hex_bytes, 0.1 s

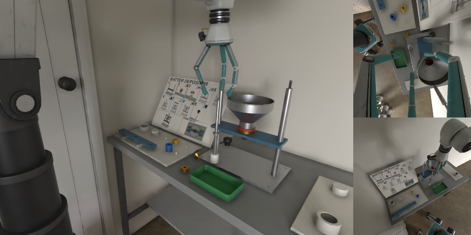R 139 126 655, 7 100 6, 100 -7 5, 77, tips 0 -42 200, 40 23 200, -40 23 200. Base. Camera 402, 0 32 95, 100 0 0

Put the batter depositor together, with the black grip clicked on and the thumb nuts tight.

7FF7FA80A800800800AEC8008338007CA7E88008287E8800800800800
